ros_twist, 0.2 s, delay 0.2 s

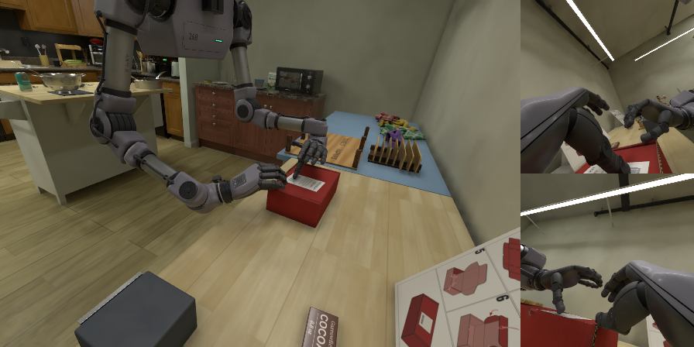R 421 -109 930, 66 70 -28, 40 -1 92, 26, tips 15 26 125, 22 67 125, 5 67 125, -13 68 122, -32 68 109. L 455 -29 954, -2 -86 -52, -28 50 -82, 92, tips 17 6 124, 25 -100 125, 5 -101 126, -16 -101 122, -39 -99 105. Base. Camera 640 -673 1241, -40 81 -44, 88 47 7

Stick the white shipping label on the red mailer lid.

right_twist: {linear: {x: 0.001, y: 0.004, z: -0.005}, angular: {x: 0.00, y: 0.00, z: 0.00}}
right_gripper: {position: 0.040}
right_thumb: {thumb_x: 0.000, thumb_y: -0.005, thumb_z: -0.002}
right_index: {index_x: 0.000, index_y: 0.000, index_z: 0.000}
right_middle: {middle_x: 0.000, middle_y: 0.000, middle_z: 0.000}
right_ring: {ring_x: 0.000, ring_y: 0.000, ring_z: 0.000}
right_little: {little_x: 0.000, little_y: 0.000, little_z: 0.000}
left_twist: {linear: {x: 0.004, y: -0.008, z: 0.044}, angular: {x: 0.00, y: 0.00, z: 0.00}}
left_gripper: {position: 0.096}
left_thumb: {thumb_x: -0.003, thumb_y: -0.006, thumb_z: 0.006}
left_index: {index_x: 0.000, index_y: 0.000, index_z: 0.000}
left_middle: {middle_x: 0.000, middle_y: 0.000, middle_z: 0.000}
left_ring: {ring_x: 0.000, ring_y: 0.000, ring_z: 0.000}
left_little: {little_x: 0.000, little_y: 0.000, little_z: 0.000}
cmd_vel: {linear: {x: 0.000, y: 0.000}, angular: {z: 0.00}}
